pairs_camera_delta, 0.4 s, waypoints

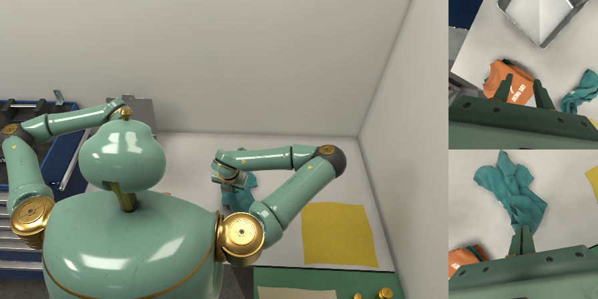R 27 134 1203, 10 46 88, 95 23 -23, 2. L -329 27 1220, 1 68 74, 91 -30 27, 43. Base. Camera 1131, -1 -68 -74

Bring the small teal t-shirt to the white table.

R: position x=-6 y=+87 z=+5 rotation rx=-6.3 ry=-2.3 rz=+0.2 grip=-2 | L: position x=+0 y=+0 z=+0 | base forward=+0 left=+0 turn_left=+0.0
